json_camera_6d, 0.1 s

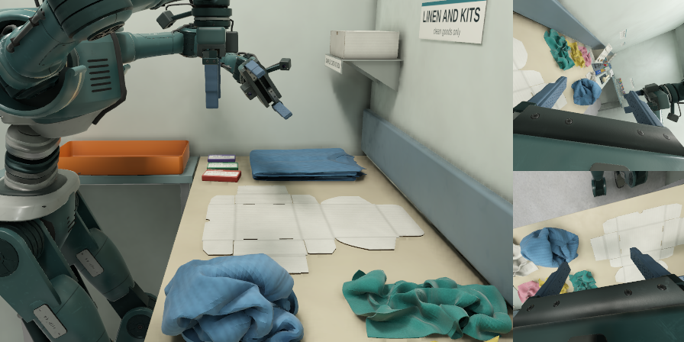R -77 -135 898, 0 96 29, -4 -29 96, 110. L 37 -170 1102, 31 43 -85, -52 -67 -53, 110. Base. Camera 455, 0 -96 -28
{"right": {"position": [-0.077, -0.135, 0.898], "rotation": [-0.999, 0.008, -0.036, -0.037, -0.285, 0.958], "gripper": 0.110}, "left": {"position": [0.037, -0.170, 1.102], "rotation": [0.800, -0.600, -0.015, -0.517, -0.675, -0.527], "gripper": 0.110}, "base": [0.000, 0.000, 0.000]}

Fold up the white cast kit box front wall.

{"right": {"position": [-0.077, -0.136, 0.897], "rotation": [-0.999, 0.008, -0.037, -0.037, -0.285, 0.958], "gripper": 0.110}, "left": {"position": [0.082, -0.131, 1.152], "rotation": [0.836, -0.370, 0.404, -0.054, -0.790, -0.611], "gripper": 0.110}, "base": [0.000, 0.000, 0.000]}
